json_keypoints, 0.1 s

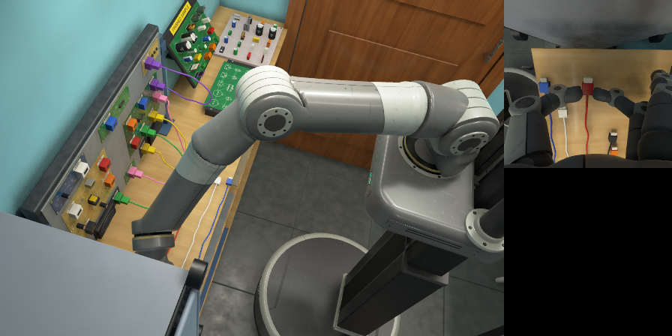R 579 375 834, 4 17 -98, 100 0 4, 14, tips 0 -20 157, 30 108 170, 0 17 160, -30 108 170. Base. Camera 341 651 1946, 8 -56 -83, -94 -31 11
{"arm": {"points": [574.5, 354.1, 952.6, 562.2, 374.6, 833.8, 595.9, 374.6, 835.1], "thumb": [0.0, -20.4, 157.4], "index": [30.3, 107.7, 170.2], "middle": [0.0, 16.6, 160.0], "ring": [-30.3, 107.5, 169.7]}, "base": [0.0, 0.0, 0.000]}

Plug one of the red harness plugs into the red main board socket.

{"arm": {"points": [574.3, 354.2, 955.0, 568.3, 374.5, 836.5, 588.3, 374.5, 837.1], "thumb": [0.0, -17.5, 156.1], "index": [30.3, 108.2, 169.8], "middle": [0.0, 13.2, 158.5], "ring": [-30.3, 104.3, 171.9]}, "base": [-0.1, 0.0, 0.000]}
